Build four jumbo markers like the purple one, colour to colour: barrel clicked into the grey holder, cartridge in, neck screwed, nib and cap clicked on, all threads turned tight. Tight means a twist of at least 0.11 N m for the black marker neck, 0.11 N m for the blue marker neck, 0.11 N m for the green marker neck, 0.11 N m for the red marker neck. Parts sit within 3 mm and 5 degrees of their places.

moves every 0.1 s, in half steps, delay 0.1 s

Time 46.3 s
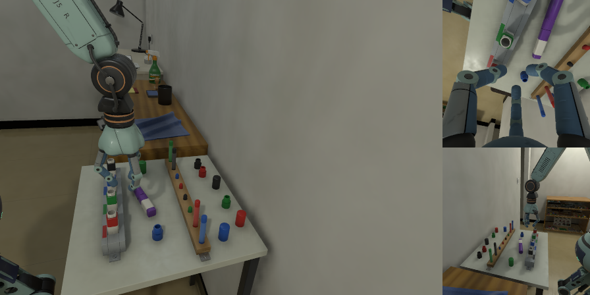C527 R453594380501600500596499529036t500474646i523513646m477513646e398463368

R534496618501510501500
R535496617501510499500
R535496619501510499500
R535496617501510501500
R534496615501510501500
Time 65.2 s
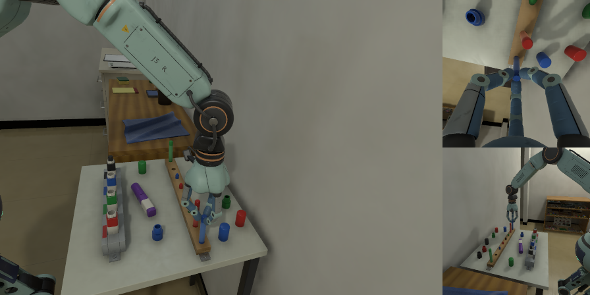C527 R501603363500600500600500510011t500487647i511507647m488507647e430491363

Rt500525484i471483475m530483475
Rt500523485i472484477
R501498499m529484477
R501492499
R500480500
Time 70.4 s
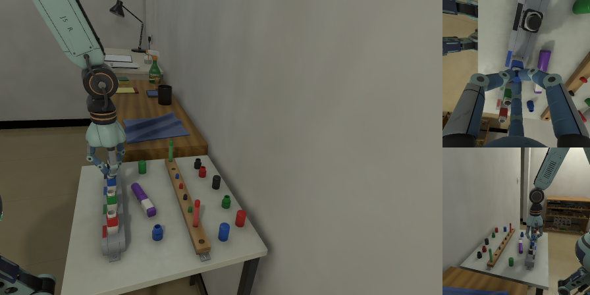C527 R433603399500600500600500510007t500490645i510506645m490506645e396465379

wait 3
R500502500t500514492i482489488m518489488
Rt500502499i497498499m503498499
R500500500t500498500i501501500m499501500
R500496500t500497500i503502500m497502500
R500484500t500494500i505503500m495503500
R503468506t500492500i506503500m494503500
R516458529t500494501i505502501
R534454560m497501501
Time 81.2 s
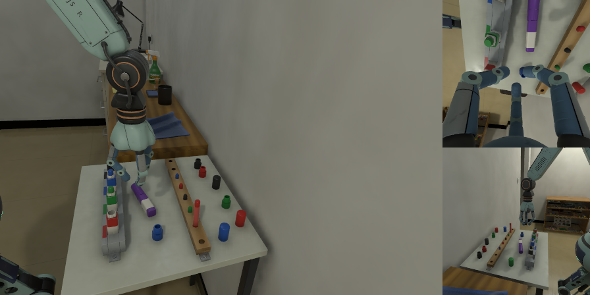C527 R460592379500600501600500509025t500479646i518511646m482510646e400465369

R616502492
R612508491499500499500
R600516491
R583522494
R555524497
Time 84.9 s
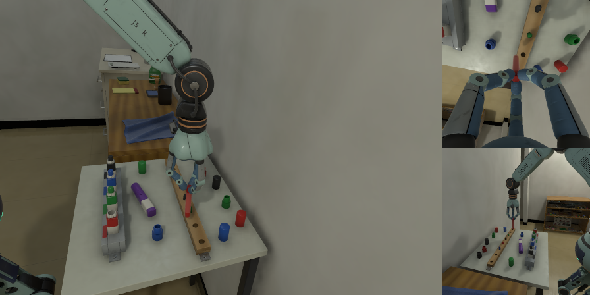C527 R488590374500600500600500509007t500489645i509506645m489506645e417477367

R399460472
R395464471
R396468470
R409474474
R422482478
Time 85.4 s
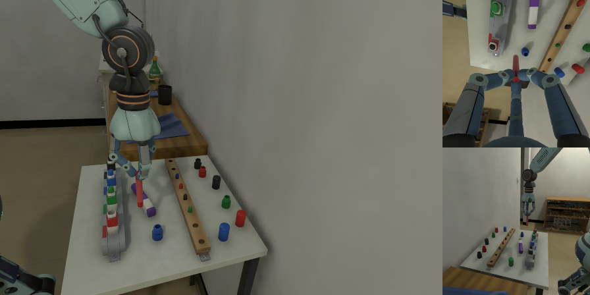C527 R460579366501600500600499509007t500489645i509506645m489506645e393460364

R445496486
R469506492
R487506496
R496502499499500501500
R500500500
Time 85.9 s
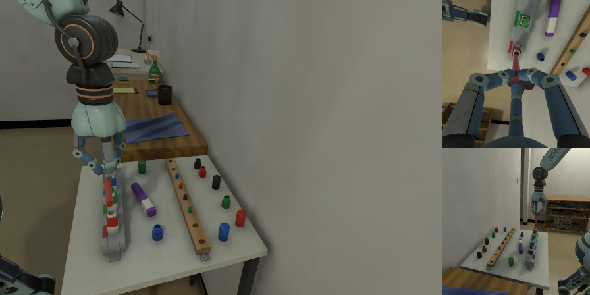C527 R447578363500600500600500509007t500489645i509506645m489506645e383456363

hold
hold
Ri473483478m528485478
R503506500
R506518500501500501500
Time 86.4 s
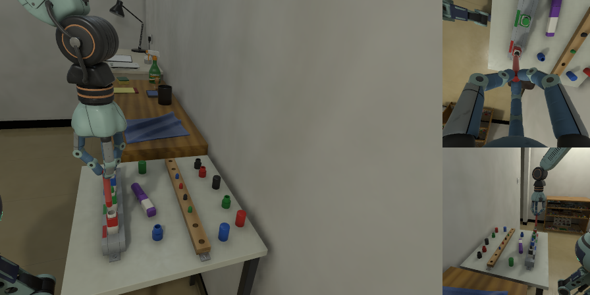C527 R447578363500600500600500509007t500489645i509506645m489506645e383456363

R507524501
R504520501
R500516500
R497514500
R500512500
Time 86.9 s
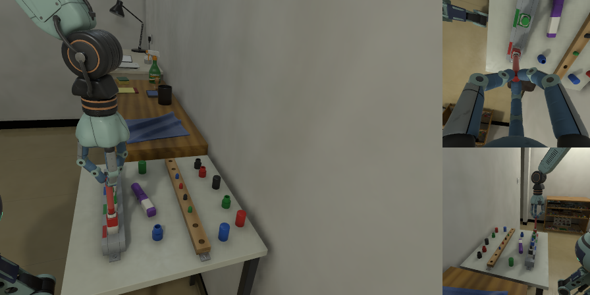C527 R448583363499600500600501509007t500489645i509506645m489506645e388458363

hold
hold
R499514501
R499528501
R497546500
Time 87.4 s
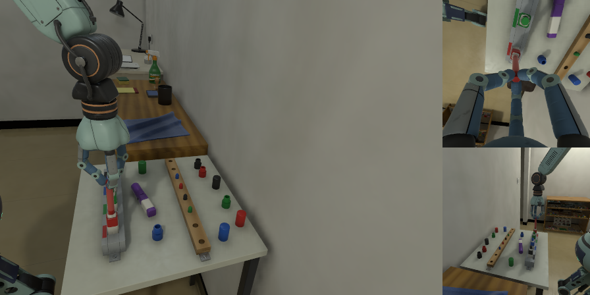C527 R448585363500600500600500509007t500489645i509506645m489506645e389458363

R499556499
R499558499
R497560500
R497562500501500499500
R497560500
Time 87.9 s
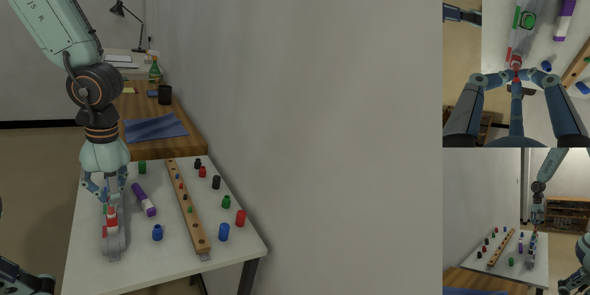C527 R448598363500600500600500509007t500489645i509506645m490507645e398463363

R497552500
R499542501499498499500
R500528500
R499524499
R499512499
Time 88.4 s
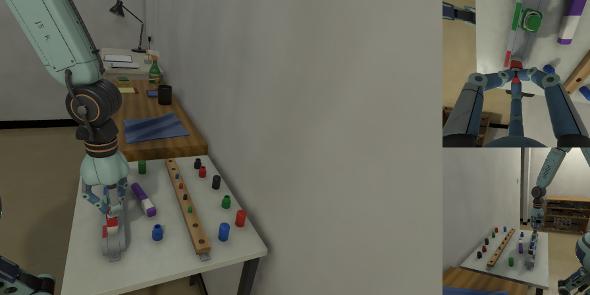C527 R447604363502600500600498510006t500489644i509505644m490506644e404466363

R499500501
R499498501
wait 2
Rt500511494i485491490m515491491
Rt500501500i499500500m501500500
Rt500498500i502501500m498501500
R500496500t500496500i503502500m497502500
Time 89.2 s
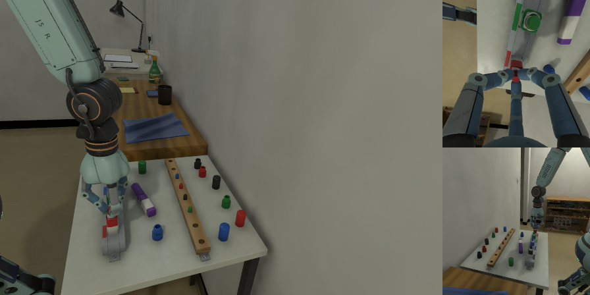C527 R447603363501600500600499510009t500487645i510506646m488507645e403466363

R500482500t500489500i511506500m491505500
R502468504500498500500t500487501i513507501m488507501
R512460528500488500500t500490501i510506501m491505501
R527460556500480500500
R540482585500474500500t500499501
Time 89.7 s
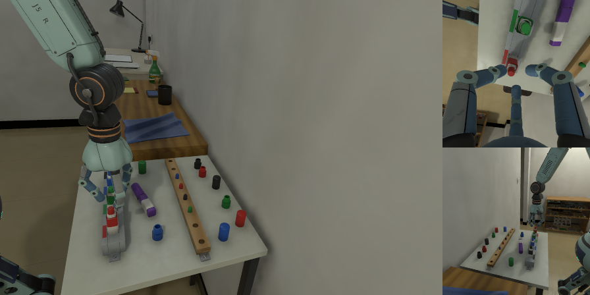C527 R449596367501600500599499516037t500474646i523513646m477513646e398463364

R549506605500470500500
R552520611500468500500
R553524612501468501500
R552526613501468501500
R552526613501468499500
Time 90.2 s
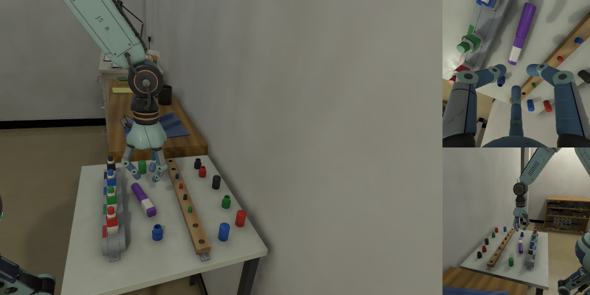C527 R463599395500600500590500543038t500473647i523514646m477514646e406470375

R550524612501468499500t500499500
R550524609501468499500
R552526611501468499500
R550526609501468499500
R552528611500468500500
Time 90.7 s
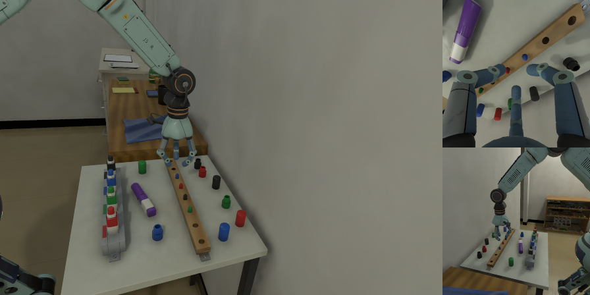C527 R477605426500600500573500568039t500472647i523514646m476514646e417485391

R550528606500470500500
R546530599501472499500
R540528585501474499500
R528524560501480499500
R518518534501488499500
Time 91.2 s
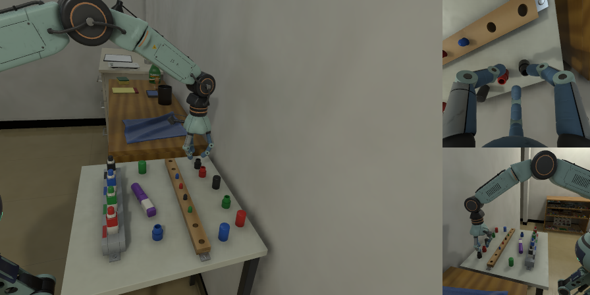C527 R489613452499600499552501585039t500472647i523514646m476514646e426510407

R509510514
hold
hold
R500500500
R500504500
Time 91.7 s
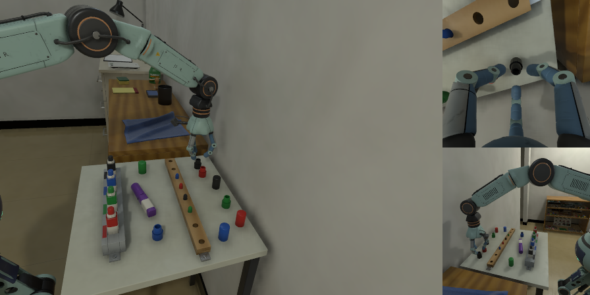C527 R491614455500600500549500587039t500472647i523514646m476514646e427516409

R501526499
R503548497
R501550499
R501540501
R500522500
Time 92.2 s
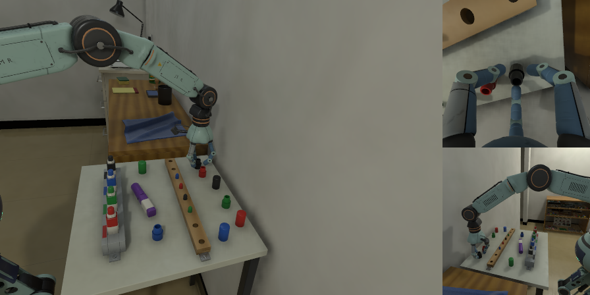C527 R491624455500600499549501587039t500472647i523514646m476514646e428521410

hold
hold
hold
Rt500505500i496498500m503498500
hold
Rt500505500i496498500m503498500
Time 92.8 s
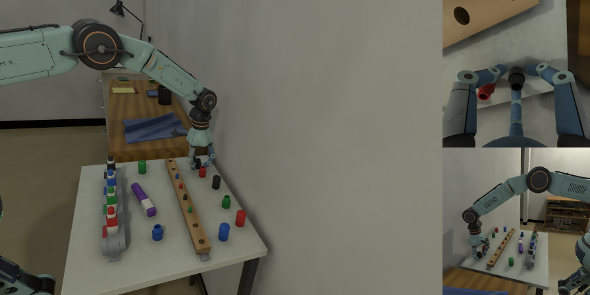C527 R491625455500600500549500587035t500475647i522513646m478513646e428523410

Rt500505500i496497500m504498500
Rt500505500i496497500
Rt500505500i496497500m504498500
Rt500505500i496498500m504498500
Rt500501499i499499499m501500500
Rt500505497i494496496m505497497
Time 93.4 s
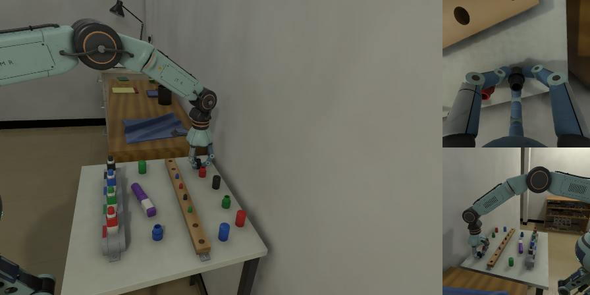C527 R491625455500600500549500587023t500482647i517510647m482511647e428523410

Rt500509495i489493493m510493494
Rt500512495i486492493m513492493
R500498500t500511495
R500494500503498500500i488492494
R499484501503490500500
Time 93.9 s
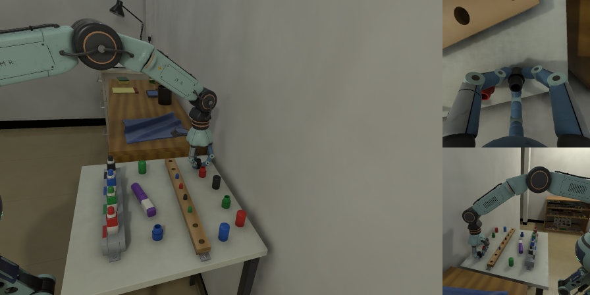C527 R491625455500600500549500587021t500483646i515510646m483510646e428523410

R496470499500480500500
R481454490499460501500
R466440481500438500500
R446436467499418499500
R426438456497406500500
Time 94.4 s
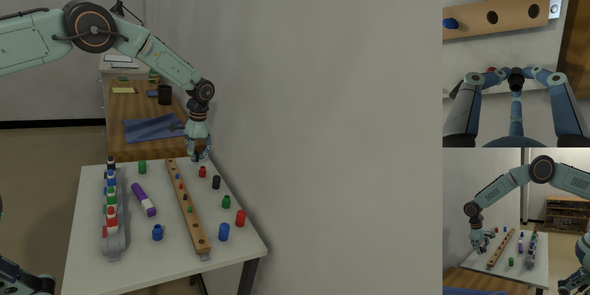C527 R487615453500600501521499598021t500483646i515510646m483510646e425511408

R414448451499402501500
R411458448499402501500
R408464445497400500500
R405470445497400500500
R403474446499400501500
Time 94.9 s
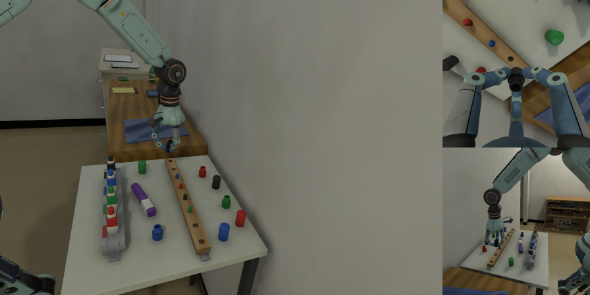C527 R464602440501600501434500575021t500483646i515510646m483510646e411483398

R405476445499402501500
R404478444497400500500
R405482445497402500500i489491494
R416490452499412501500
R430500460499426501500
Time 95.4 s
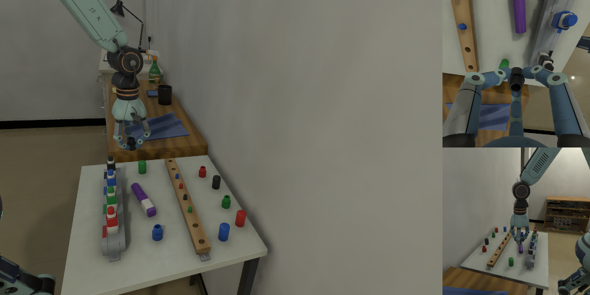C527 R437595424501600501400501490021t500483646i515510646m483510646e394466387

R451510473499446501500
R476514485499466501500
R491512495499484501500
R499504499
R500500500
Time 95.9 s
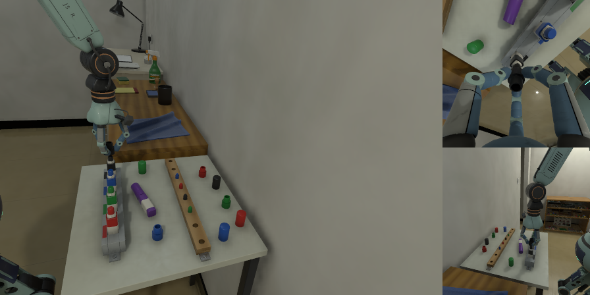C527 R426597418500600501414500448021t500483646i516509646m484510646e390463384

hold
hold
R500506500m511492494
R500512500
R501522499
R501528499
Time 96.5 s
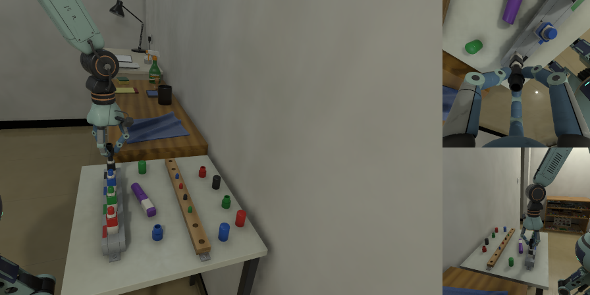C527 R426598418500600500414500449021t500483646i516509646m484510646e391463385

R500524500
R500516500500504500500
R499508499500532500500
R500502500500564500500
R500504500500590500500
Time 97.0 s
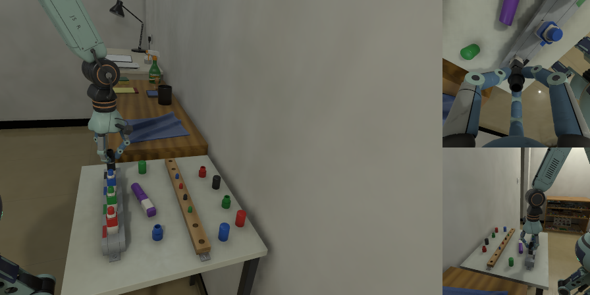C527 R426603418500600500409500458020t500483646i516509646m484510645e394466387

R499504499500608500500m510491494
R499504499501614501500
R499504499501616501500
R499504499501616501500
R499504499501618501500
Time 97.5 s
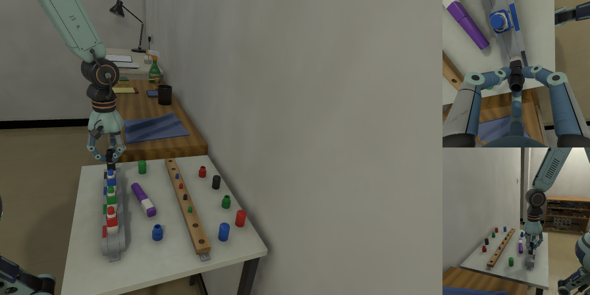C527 R426603418500600500414500551020t500483646i516509646m484510645e394466387

R499504499501618501500
R499504499500618503500
R499504499500618503500
R499504501501618501500
R499504501500618500500
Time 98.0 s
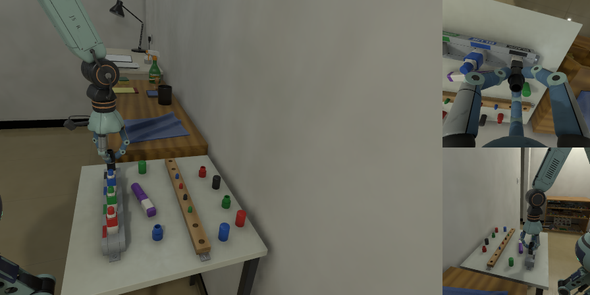C527 R426603418500600500506500600020t500483646i516509646m484510645e394466387

R500504500501616501500
R500504500501620501500
R500504500501616501500
R500504500500616500500
R500502500500618500500m509490495
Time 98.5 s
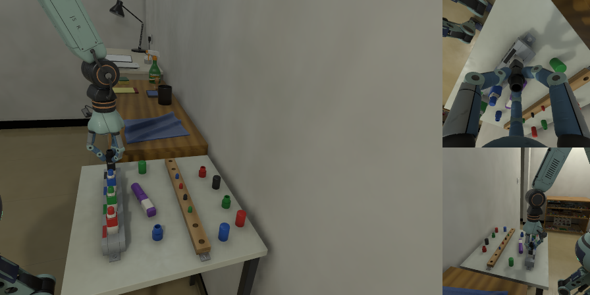C527 R426603418500600500592500539020t500483646i516509646m484510645e394466387

R500504500501616501500
R500504500503616500500
R500502500500616500500
R500504500500616500500
R500504500501618501500
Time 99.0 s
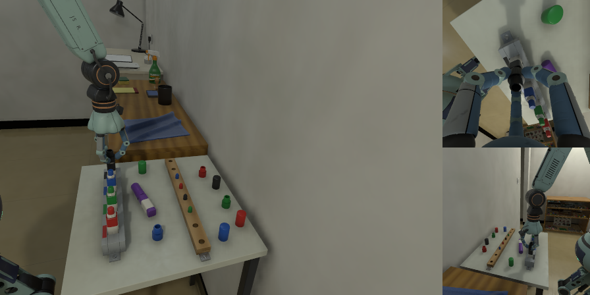C527 R426603418500600500577500436021t500483646i516509646m483510645e394466388

R500502500501616501500
R500504500500616500500
R500504500500616500500
R500502500500600500500
R501502499500580500500
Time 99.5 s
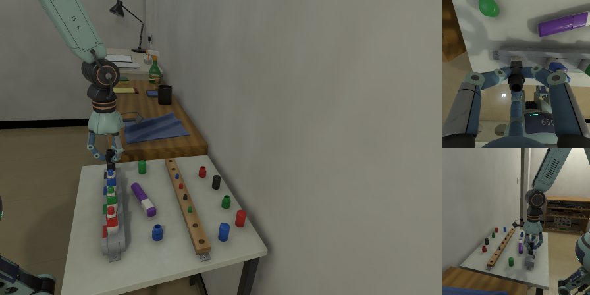C527 R426604418500600500478500403021t500482646i516509646m483509645e394466388

R500504500500546500500
R500504500500516500500
hold
hold
R497502500499494501500t500506498i494496498m505496498
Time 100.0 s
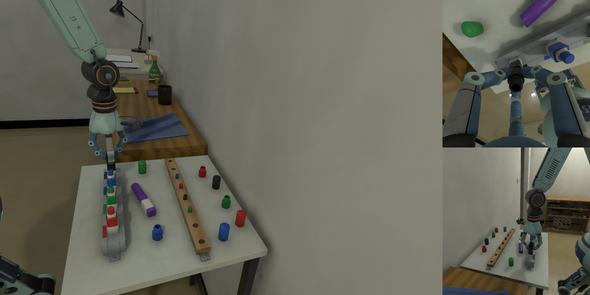C527 R426604418500600500443501418021t500482646i516509646m483509645e394466388

R497502500499486501500t500499500i499500500m501500500
R497504500500462500500t500498500i502501500m498501500
R497504500500436500500t500496500i504502500m496502500
R497502500500412500500m496502500
R500500500500394500500m499501500
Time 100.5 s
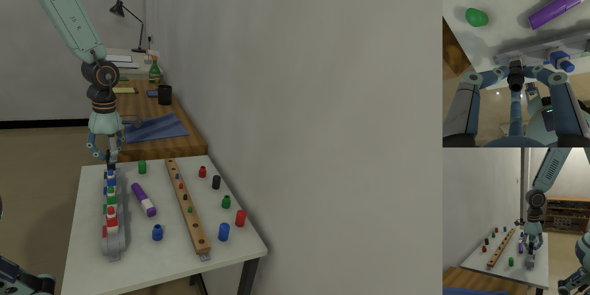C527 R426604418500600500468500405026t500479647i518511646m482510645e394466388

R500500500499388499500t500498500
R500500500499388499500t500498500i501501500m500501501
R500500500500390500500t500498500i502501500m499501501
R500500500500388500500
R500500500500388500500m499501500
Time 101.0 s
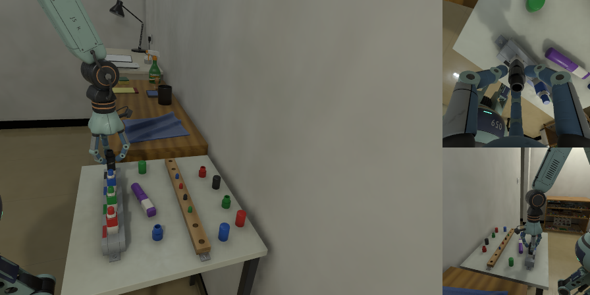C527 R425604418500600500566500425032t500476647i520512646m479512646e394466388

R500500500500390500500
R500500500499390499500
R500500500499388499500
R500500500499388501500
R500500500499390501500
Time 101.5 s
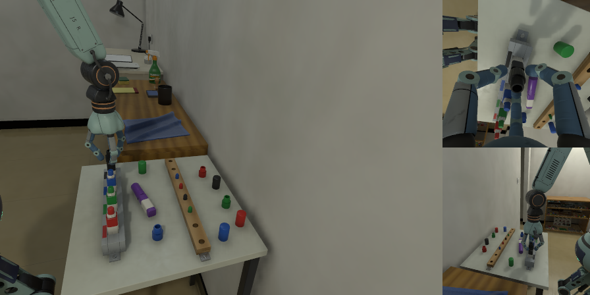C527 R425604418500600500598500521034t500475647i522513646m479512646e394466388

R500500500500390500500
R500500500500388500500
R500500500499388499500
R500500500499386499500
R500500500500386500500
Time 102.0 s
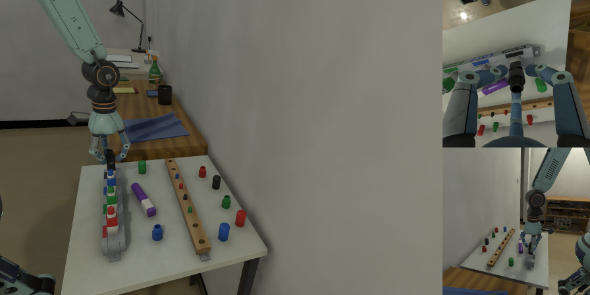C527 R425604418500600500529500596034t500475647i522513646m479513646e394466388

R500500500500390500500
R500500500500404500500
R500500500500424500500
R500500500500458500500
R500500500500486500500
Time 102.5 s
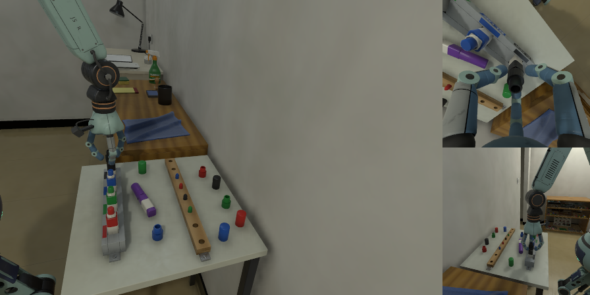C527 R425604418499600500441500580034t500475647i522513646m479513646e394466388

hold
hold
Rt500505500i496498500m504498500
hold
R500500500500502500500t500505500m504498500
Ri496498500m504498500
